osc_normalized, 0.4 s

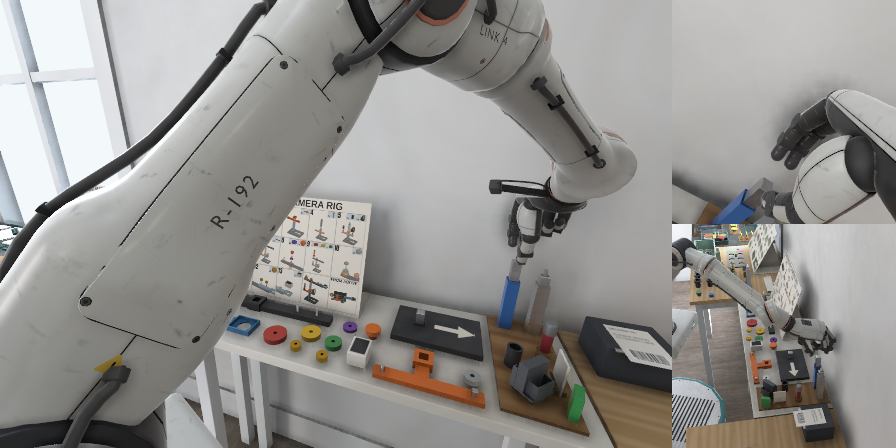R 827 -123 220, 25 8 -96, 91 31 26, 39, tips 22 36 177, 34 96 178, 9 97 178, -14 57 94, -30 56 85. Camera 74 -211 481, 72 62 -31, 65 -76 1

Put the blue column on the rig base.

[0.004, 0.005, -0.392, -0.001, -0.018, -0.012, 0.43, 0.000, 0.000, 0.000, 0.000, 0.000, 0.000, 0.000, 0.000, 0.000, 0.000, 0.000, 0.000, 0.000, 0.000, 0.000]
